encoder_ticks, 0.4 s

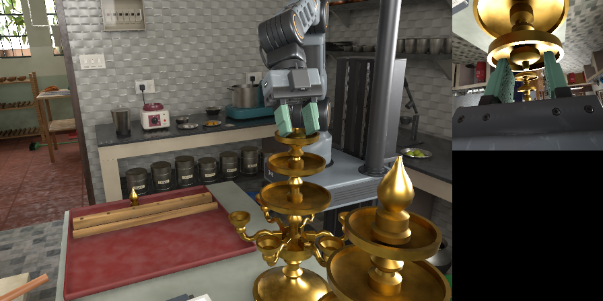R joints -47 14 90 21 52 136, 380 417 369, 8 49 -87, -99 15 -1, 41. Torso joints 569. Base. Camera 727 946 528, -34 -89 -31, -93 37 -3
1516,2205,3074,2281,2643,3595,41,569,0,0,2048

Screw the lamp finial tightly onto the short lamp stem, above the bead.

1534,2171,3061,2277,2702,3526,44,569,0,0,2048
